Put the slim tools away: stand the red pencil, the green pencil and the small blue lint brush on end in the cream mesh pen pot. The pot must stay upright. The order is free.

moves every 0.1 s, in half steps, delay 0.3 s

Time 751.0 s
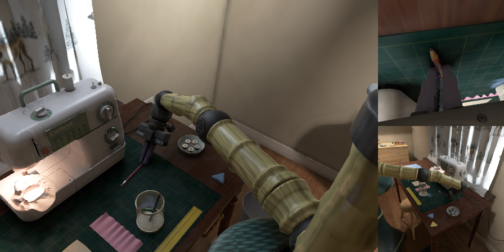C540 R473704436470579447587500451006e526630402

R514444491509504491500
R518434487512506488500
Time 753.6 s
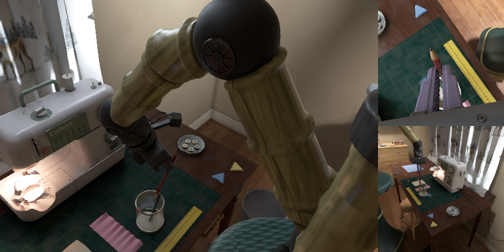C540 R497646380543586526551500414007e515538332

R499522498
R496542495
R490560493
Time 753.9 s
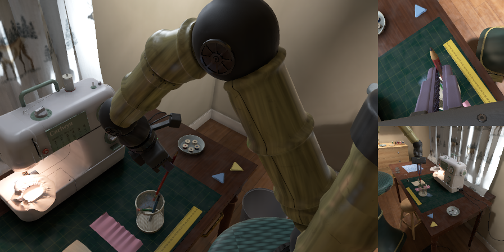C540 R497646380543587525551500414007e515538332

R488572493
R488576493
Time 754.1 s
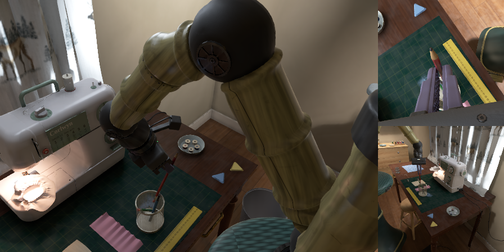C540 R497650380543587525551500414007e512540333

R488570493
R490560493
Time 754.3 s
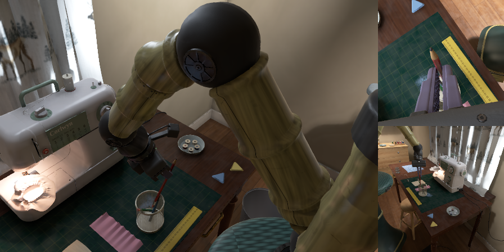C540 R496657379544586525551500414007e506545334

R493544494
R495532498
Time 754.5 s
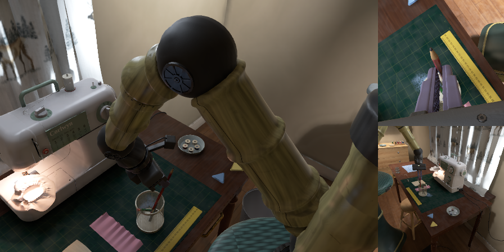C540 R495665378544586525551500414007e501550335

R495520498
R497514499500500500510
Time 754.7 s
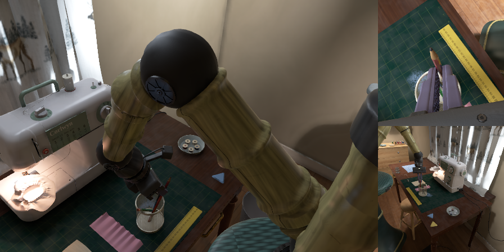C540 R494671378544586525551500414007e497553335

hold
hold
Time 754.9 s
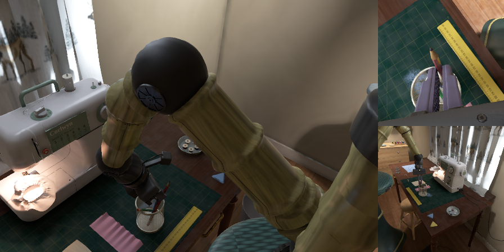C540 R493674377543586525551500414007e496554335

hold
hold
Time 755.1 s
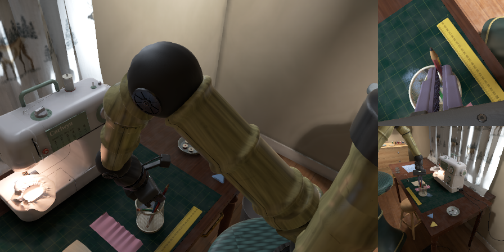C540 R493676377544586525551500414016e495556335

hold
hold
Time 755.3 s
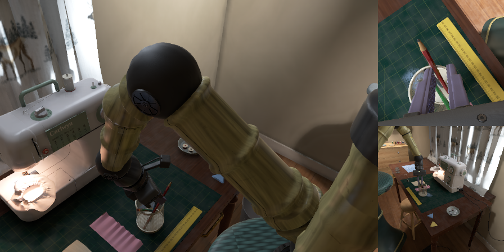C540 R493676377543586525551500414017e495556335

R498490496
R493480494
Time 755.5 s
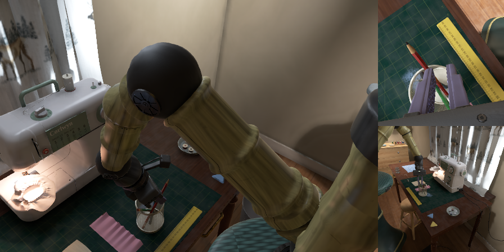C540 R493676377543586525551500414017e495556335

R484462490498500505500
R475446485495500509512
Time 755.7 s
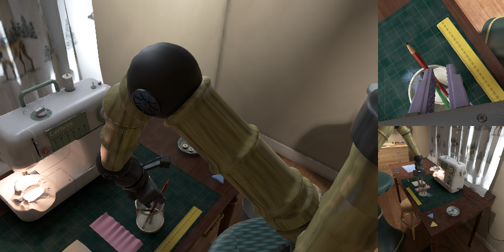C540 R493675377544586525551500414017e495555335

R468432479490500516500
R462426476486500522528
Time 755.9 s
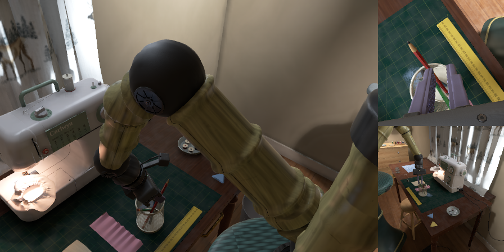C540 R491671376542587525551500414017e498552334

R463430478486500522500
R468440479489500518511
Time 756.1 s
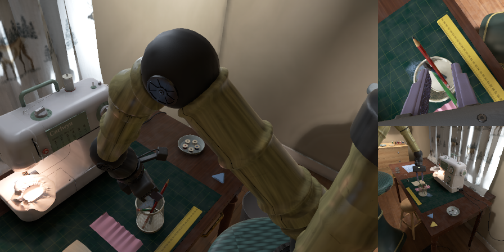C540 R488664374537590522551500414029e503547334

R475458485493500512500
R485476492496500506500
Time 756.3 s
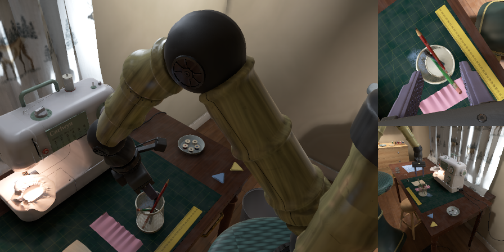C540 R484656372529594517551500414057e510541334

R494490496
hold
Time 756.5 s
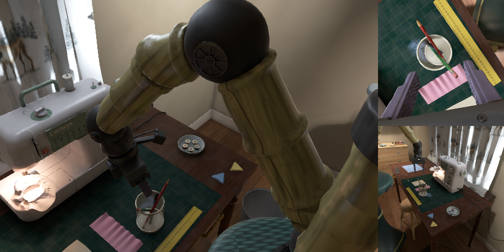C540 R481652370525596515551500414061e513540334

hold
hold
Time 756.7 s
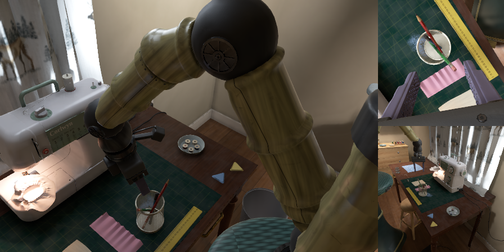C540 R480650369523596514551500414061e515538333

hold
hold
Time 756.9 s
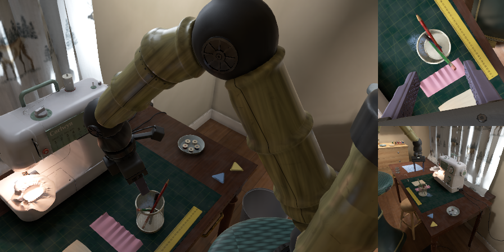C540 R480650369523596514551500414061e515538333

hold
hold
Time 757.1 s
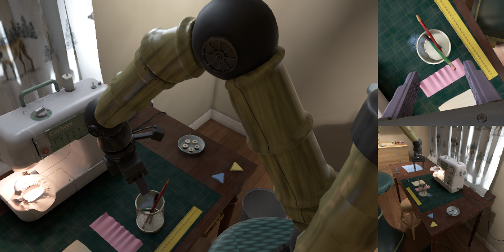C540 R480650369524596514551500414061e515538333

hold
hold
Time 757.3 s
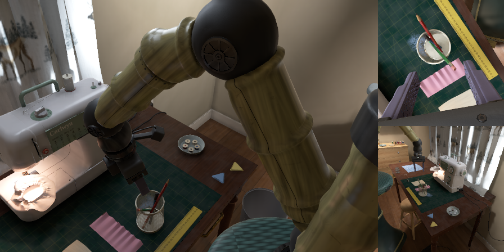C540 R480650369524596514551500414061e515538333

hold
hold
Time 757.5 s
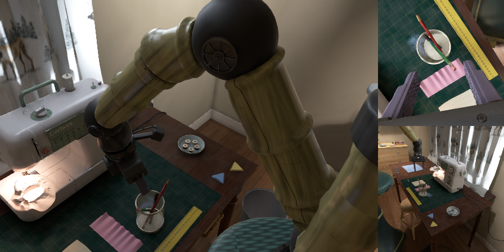C540 R480650369524596514551500414061e515538333

done
